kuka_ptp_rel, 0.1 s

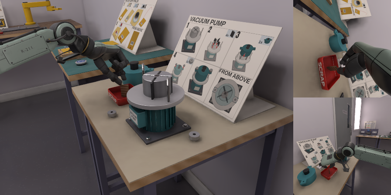R joints -13 6 94 -8 -49 -29, 667 98 80, 37 -35 -86, 81 58 11, 5, tips 19 39 149, 21 74 150, 8 53 90, -13 48 79. Torso joints 737. Base. Camera 344 -696 405, 43 79 -44, 86 -50 -6

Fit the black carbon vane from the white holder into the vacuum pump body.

PTP_REL {A1 -0.93, A2 3.59, A3 -3.61, A4 -4.99, A5 -2.31, A6 7.40}
GRIP(4.1)
